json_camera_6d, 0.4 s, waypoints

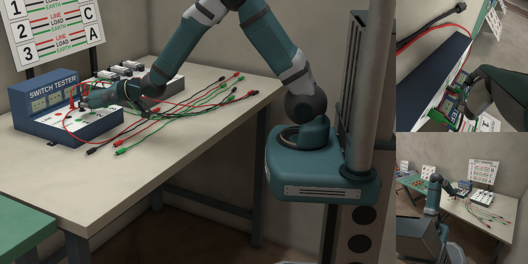R -332 -96 1553, -57 -5 82, -80 26 -54, 1, tips 17 35 106, 19 56 108, 6 45 63. Base. Camera 667, -1 -90 -43
{"arm": {"position": [-0.332, -0.096, 1.553], "rotation": [0.188, 0.965, 0.183, -0.802, 0.258, -0.538], "gripper": 0.001, "thumb": [0.017, 0.035, 0.106], "index": [0.019, 0.056, 0.108], "middle": [0.006, 0.045, 0.063]}, "base": [0.000, 0.000, 0.000]}

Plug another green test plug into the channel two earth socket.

{"arm": {"position": [-0.332, -0.099, 1.551], "rotation": [0.189, 0.965, 0.183, -0.800, 0.259, -0.541], "gripper": 0.000, "thumb": [0.020, 0.041, 0.104], "index": [0.021, 0.049, 0.103], "middle": [0.006, 0.046, 0.062]}, "base": [0.000, 0.000, 0.000]}
